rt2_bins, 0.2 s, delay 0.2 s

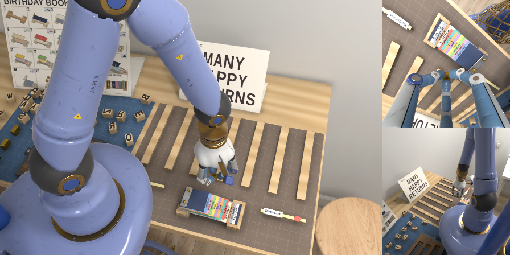R 299 -177 86, 0 0 -100, -31 95 0, 11, tips 0 -13 145, 12 7 145, -11 7 145. Base. Camera -125 -424 896, 51 36 -78, 50 -86 -7

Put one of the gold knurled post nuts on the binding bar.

0 128 128 128 128 128 128 255 128 128 128 128 128 128 128 128 128 122 149 121
